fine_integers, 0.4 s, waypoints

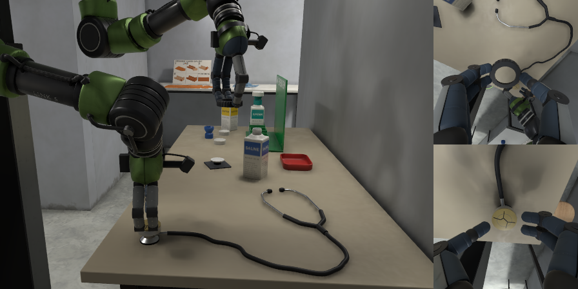R 417 -41 38, 0 0 -100, 50 -87 0, 47, tips 0 -33 129, 12 32 131, -12 31 130. L 500 150 253, 0 0 -100, 71 -71 0, 46, tips 0 32 145, 12 -31 146, -12 -31 146. Base. Camera 764 -541 344, -38 89 -25, 92 39 1
41727,-4113,3808,-30347,-8093,38,4679,0,-3268,12935,1151,3167,13101,-1152,3075,13018,50048,15006,25327,-29024,-12004,19,4573,0,3218,14502,1152,-3061,14624,-1152,-3069,14602,0,0,0

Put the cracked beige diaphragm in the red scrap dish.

41732,-4144,2949,-30358,-8092,4,4685,0,-3265,12899,1152,3140,13046,-1151,3105,13027,50021,15007,25336,-29025,-12004,18,3062,0,1948,14238,1152,-2116,14463,-1152,-2066,14366,20,14,2
